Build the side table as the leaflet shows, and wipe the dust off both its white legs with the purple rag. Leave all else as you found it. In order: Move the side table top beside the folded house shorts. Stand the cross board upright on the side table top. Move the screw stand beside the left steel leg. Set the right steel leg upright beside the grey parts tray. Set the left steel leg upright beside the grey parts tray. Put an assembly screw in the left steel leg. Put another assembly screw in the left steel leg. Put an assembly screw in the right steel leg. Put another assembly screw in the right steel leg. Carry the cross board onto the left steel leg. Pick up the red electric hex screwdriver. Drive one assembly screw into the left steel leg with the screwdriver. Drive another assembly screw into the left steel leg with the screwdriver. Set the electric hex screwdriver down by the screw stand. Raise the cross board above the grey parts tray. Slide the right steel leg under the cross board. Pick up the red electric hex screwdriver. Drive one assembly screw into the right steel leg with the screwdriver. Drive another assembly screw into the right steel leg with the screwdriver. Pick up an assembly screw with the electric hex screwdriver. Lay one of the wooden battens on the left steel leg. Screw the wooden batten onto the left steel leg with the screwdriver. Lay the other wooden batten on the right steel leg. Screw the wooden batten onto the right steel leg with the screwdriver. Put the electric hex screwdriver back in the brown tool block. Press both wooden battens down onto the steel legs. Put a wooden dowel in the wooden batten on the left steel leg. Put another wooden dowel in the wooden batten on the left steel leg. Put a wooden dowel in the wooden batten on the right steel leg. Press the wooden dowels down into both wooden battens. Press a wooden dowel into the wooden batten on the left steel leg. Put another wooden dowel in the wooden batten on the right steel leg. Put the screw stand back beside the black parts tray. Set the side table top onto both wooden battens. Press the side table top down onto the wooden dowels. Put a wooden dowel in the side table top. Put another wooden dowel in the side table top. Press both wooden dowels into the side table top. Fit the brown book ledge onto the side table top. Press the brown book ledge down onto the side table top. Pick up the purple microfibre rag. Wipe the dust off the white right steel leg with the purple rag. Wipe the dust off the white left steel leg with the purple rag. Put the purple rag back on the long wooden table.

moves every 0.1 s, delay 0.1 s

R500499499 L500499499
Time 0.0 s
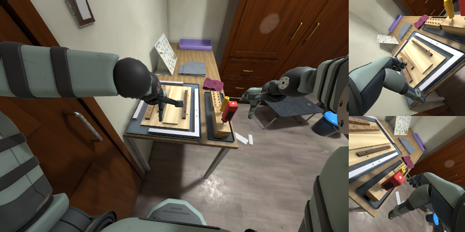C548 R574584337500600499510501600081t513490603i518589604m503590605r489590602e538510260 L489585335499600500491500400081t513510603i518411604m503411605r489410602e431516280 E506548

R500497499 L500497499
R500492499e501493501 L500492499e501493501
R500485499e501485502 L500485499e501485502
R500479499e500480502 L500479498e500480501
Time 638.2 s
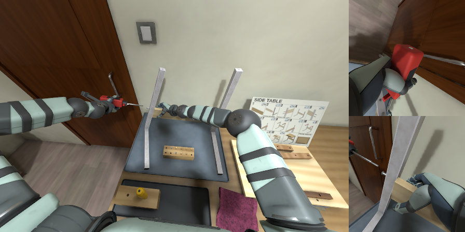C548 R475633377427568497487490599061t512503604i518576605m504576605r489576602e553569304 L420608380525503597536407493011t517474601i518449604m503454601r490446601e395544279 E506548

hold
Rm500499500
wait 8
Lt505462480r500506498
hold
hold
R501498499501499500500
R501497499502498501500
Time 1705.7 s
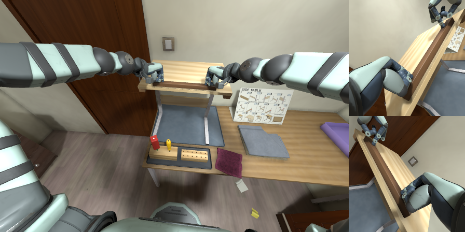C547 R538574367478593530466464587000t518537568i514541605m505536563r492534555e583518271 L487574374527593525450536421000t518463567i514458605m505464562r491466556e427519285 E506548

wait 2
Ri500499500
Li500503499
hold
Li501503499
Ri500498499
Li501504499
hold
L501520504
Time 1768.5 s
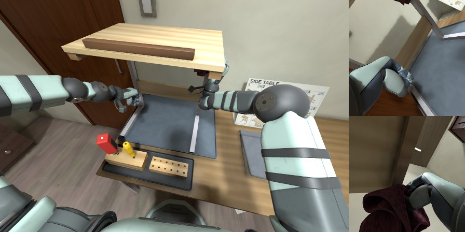C548 R544548378489448585553425461002t513524602i518539604m503538606r489539602e563544292 L456602358510598518451521416000t518463568i515463603m505464562r491466556e411525269 E506548

hold
R501502499
R501510499
R501514499
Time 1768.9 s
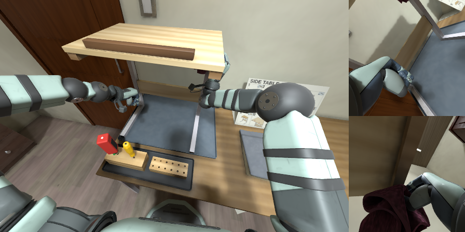C548 R544548378489448585553425461002t513524602i518539604m503538606r489539602e563544292 L456601358510598518451521416000t518463568i515463603m505464562r491466556e411525269 E506548

hold
R501502499
R501494499
R502489499
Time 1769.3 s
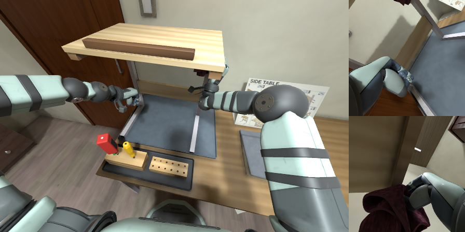C548 R544549378489448585553425461002t513524602i518539604m503538606r489539602e563544292 L456602358510598518451521416000t518463568i515463603m505464562r491466556e411525269 E506548

R502491499
R501498499
R501506499
R501513499
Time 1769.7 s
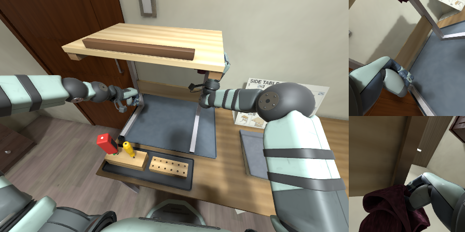C548 R544548378489448585553425461002t513524602i518539604m503538606r489539602e563543292 L456601358510598518451521416000t518463568i515463603m505464562r491466556e411525269 E506548

R501518499498500498500
R500520499495501496500
R499521499491501493500
R498522499488501490500
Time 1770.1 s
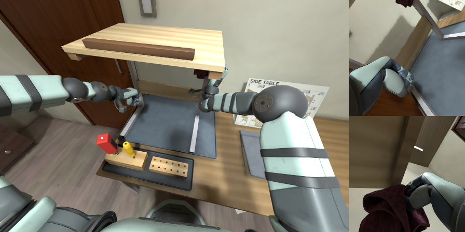C548 R544555378487455588549420466002t513524602i518539604m503538606r489539602e563545292 L456602358510598518451521416000t518463568i515463603m505464562r491466556e411525269 E506548

R498522499486501488500i495472480
R498522500485501488500
R498522499485501489500
R498523499486501489500
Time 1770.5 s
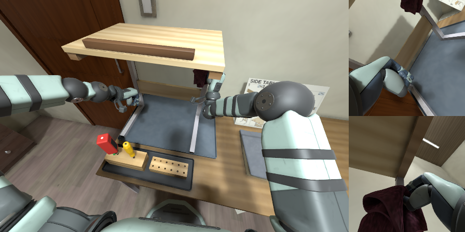C548 R542565378483477596534407484002t514523602i518539604m503538605r489539602e561541291 L456602358510598518451521416000t518463568i515463603m505464562r491466556e411525269 E506548

R499524500485501489500
R500526500485502490500
R500526499486503491500
R500524499487503492500
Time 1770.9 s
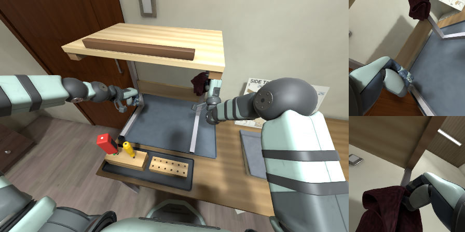C548 R541577379484501599519402504002t514523602i518538604m503537605r489539602e559539289 L456602358510598518451521416000t518463568i515463603m505464562r491466556e411525268 E506548

R500516499491502495500
R500509499495501497500
R501504499
hold
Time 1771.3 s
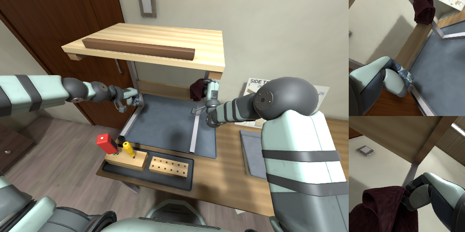C548 R541582379487511599514402513002t515523602i518538604m503537605r489539602e559539289 L456602358510598518451521416000t518463568i515463603m505464562r491466556e411525268 E506548

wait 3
R502504499498500499500
R502509499496500499500
R501519500493502498500
R501529501490503496500
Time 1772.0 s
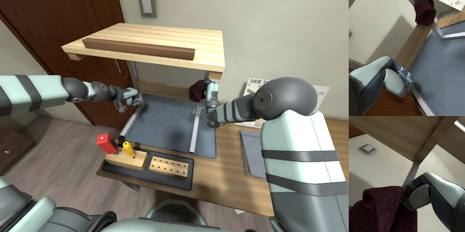C548 R541586379488517598512402518002t515523603i518538604m503537605r489539602e559540290 L456601358510598518451521416000t518463568i515463603m505464562r491466556e411525269 E506548

R501535502487503495500
R500538503486504496500
R501540503487504496500
R502541503488504497500
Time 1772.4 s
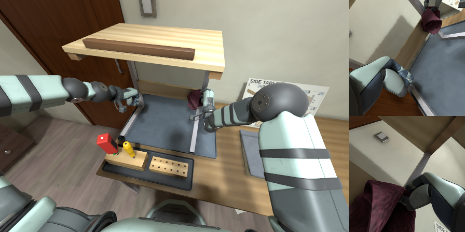C548 R541603381495536593507407536002t515522603i518538604m503536604r489539602e561545293 L456601358510598518451521416000t518463568i515463603m505464562r491466556e411525269 E506548

R502541502490503498500
R502541502491503499500e491536513
R502540502491503500500
R502540502492503500500
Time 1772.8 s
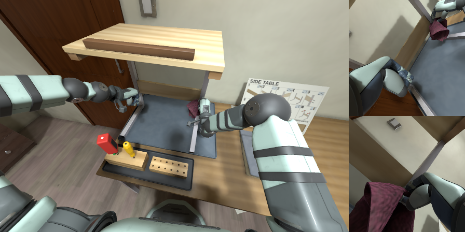C548 R541621381500549587508413549002t515522603i518538604m504536604r489539602e562555297 L456602358510598518451521416000t518463568i515463603m505464562r491466556e411525269 E506548

R502541502492503500500
R502539502492503500500
R503530502494502500500
R502518501497501500500
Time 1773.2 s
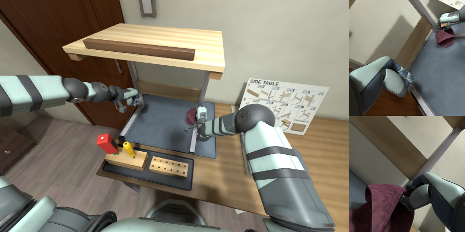C548 R541636381503558582510419557002t515522603i518537604m504535604r489539602e562564298 L456602358510598518451521416000t518463568i515463603m505464562r491466556e411525269 E506548

R502499500500500500500
R502484500503499500500
R503478499504499500500
R503481499504499500500
